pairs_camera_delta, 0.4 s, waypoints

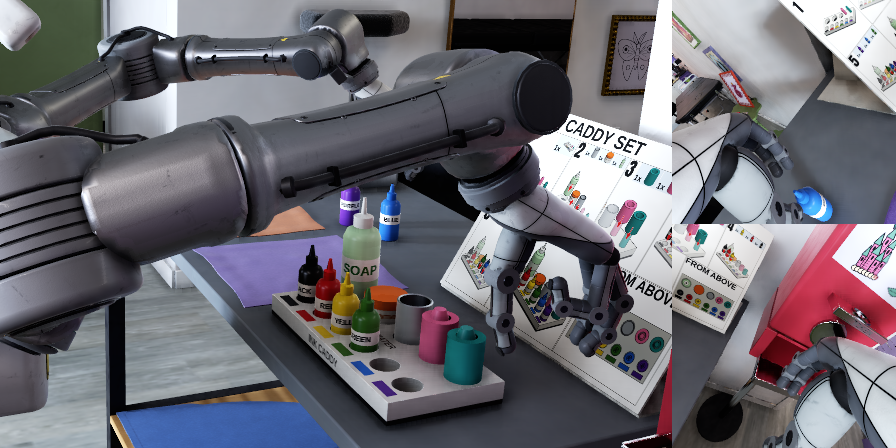R 180 96 848, -6 95 31, 98 0 20, 56, tips 13 15 134, 25 86 135, 7 87 135, -11 44 71. L 94 -89 1612, -6 95 30, -100 -5 -4, 38, tips 14 -23 134, 25 -78 136, 7 -78 136, -11 -43 71. Base. Camera 525, 6 -95 -31

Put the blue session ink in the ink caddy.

R: position x=+0 y=+0 z=+0 grip=+1 thumb thumb_x=+0 thumb_y=+0 thumb_z=+0 index index_x=+0 index_y=+0 index_z=+0 ring ring_x=+0 ring_y=+0 ring_z=+0 | L: position x=+0 y=+5 z=+1 rotation rx=+0.5 ry=+0.2 rz=-0.1 grip=+1 thumb thumb_x=+0 thumb_y=+0 thumb_z=+1 index index_x=+0 index_y=+0 index_z=+0 middle middle_x=+0 middle_y=+0 middle_z=+0 ring ring_x=+0 ring_y=+0 ring_z=+0 | base forward=+0 left=+0 turn_left=+0.0
